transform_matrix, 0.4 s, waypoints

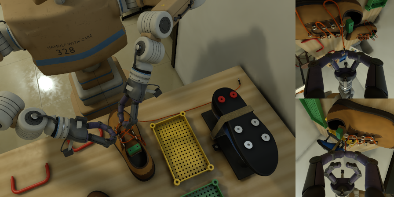R 551 -3 165, 28 75 -60, -86 -8 -50, 0, tips 0 -8 130, 0 8 131. L 537 29 188, 43 -62 -66, 86 8 50, 13, tips 0 15 130, 0 -15 131. Base. Camera 802 29 794, -45 16 -88, 42 91 -5
right matrix: 0.425 -0.861 0.279 0.551 -0.653 -0.078 0.753 -0.003 -0.627 -0.502 -0.596 0.165; gripper: 0.000; thumb: 0.000 -0.008 0.130; index: 0.000 0.008 0.131
left matrix: 0.256 0.865 0.432 0.537 0.783 0.077 -0.617 0.029 -0.567 0.496 -0.658 0.188; gripper: 0.013; thumb: 0.000 0.015 0.130; index: 0.000 -0.015 0.131
base: 0.000 0.000 0.000

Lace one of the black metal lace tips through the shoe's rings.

right matrix: 0.425 -0.862 0.278 0.551 -0.653 -0.079 0.753 -0.002 -0.627 -0.501 -0.596 0.165; thumb: 0.000 -0.003 0.127; index: 0.000 -0.001 0.126
left matrix: 0.251 0.864 0.436 0.536 0.789 0.078 -0.609 0.028 -0.560 0.497 -0.662 0.189; thumb: 0.000 0.016 0.131
